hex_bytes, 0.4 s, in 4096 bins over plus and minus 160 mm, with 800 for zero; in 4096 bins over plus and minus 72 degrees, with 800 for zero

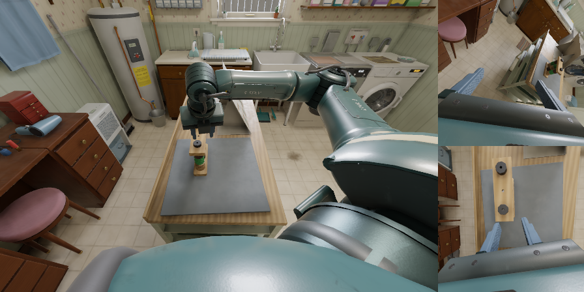R -53 328 392, -7 94 34, 98 0 20, 44. L -523 226 -29, 0 64 77, 89 -35 29, 110. Base. Head -32 44. Camera 573, 0 70 72, 100 0 0

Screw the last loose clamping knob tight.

done
